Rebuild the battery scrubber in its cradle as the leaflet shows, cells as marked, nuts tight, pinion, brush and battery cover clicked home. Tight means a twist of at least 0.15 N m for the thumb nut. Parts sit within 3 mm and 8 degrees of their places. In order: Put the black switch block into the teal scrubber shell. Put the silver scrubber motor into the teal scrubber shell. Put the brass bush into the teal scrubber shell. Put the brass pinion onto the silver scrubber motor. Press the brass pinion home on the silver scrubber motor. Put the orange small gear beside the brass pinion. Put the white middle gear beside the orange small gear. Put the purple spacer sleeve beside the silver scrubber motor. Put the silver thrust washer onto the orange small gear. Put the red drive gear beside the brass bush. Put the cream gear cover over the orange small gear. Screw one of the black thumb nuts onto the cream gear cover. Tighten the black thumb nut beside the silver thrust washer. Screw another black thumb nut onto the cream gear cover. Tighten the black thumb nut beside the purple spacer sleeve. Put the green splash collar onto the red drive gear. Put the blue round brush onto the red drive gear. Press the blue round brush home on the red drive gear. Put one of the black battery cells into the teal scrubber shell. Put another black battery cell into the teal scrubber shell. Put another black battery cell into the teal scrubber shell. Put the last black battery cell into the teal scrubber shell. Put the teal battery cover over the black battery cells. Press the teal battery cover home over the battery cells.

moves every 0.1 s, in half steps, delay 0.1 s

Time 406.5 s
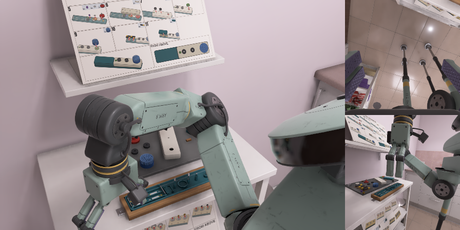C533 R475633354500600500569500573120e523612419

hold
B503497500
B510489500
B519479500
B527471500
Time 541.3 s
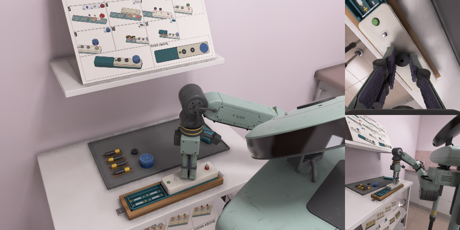C533 R516669430500600500516500599022e599644436

R502500501502620501500e521456457
R502500501502626501500e510478477
R500500500500624500500e504496495
R499500502499624502500e500504503
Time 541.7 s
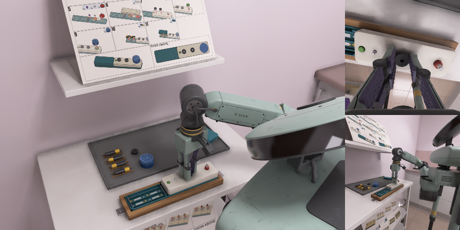C533 R517669430500600500584500554022e602636428

R499500502500626503500e500504503
R499500502502624501500e502504501
R499500502502624501500e503502500
R500500503500626503500e503506500
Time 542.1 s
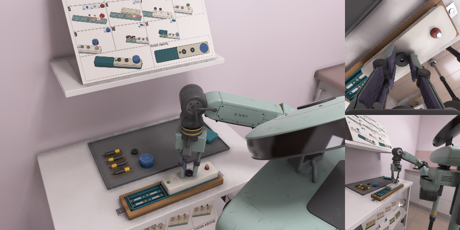C533 R517669430501600500595499468022e602635429

R500500503502626501500e503502500
R500500503502626501500e502504501
R500500503502624501500e501500498
R500500503502626501500e500502500
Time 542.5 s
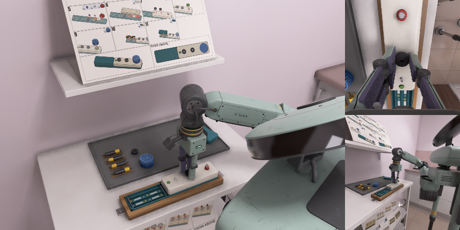C533 R516669430500600499534499406022e602636429

R500500503502624501500e501502498
R500500503500624500500e499502502
R500500503500624500500e499502502
R500500503501626498500e500502503
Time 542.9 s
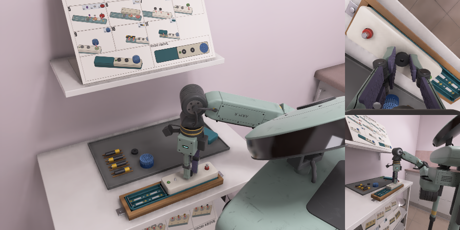C533 R516669430500600499449499414022e603636428

R500500503501624498500e499500502
R500500503500626500500e500500500
R500500503500626500500e500500500
R500500503500624500500e501500498
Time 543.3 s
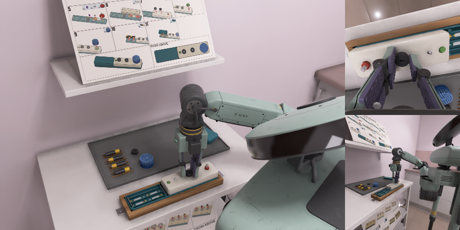C533 R516669430500600500401500486022e602636429

R502500501500624500500e500502500
R502500501500624500500e500504503
R502500501500626500500e500504503
R502500501500618500500e503498497
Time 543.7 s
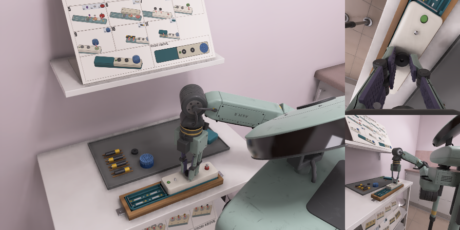C533 R516669430500600500427500568022e602636429

R502500501500576500500
hold
hold
hold
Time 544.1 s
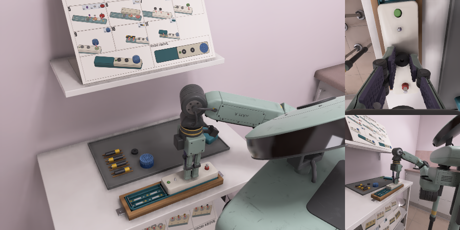C533 R516669430500600500463500593022e603634427

R502500501500500500510
R502500501500500500506
hold
hold
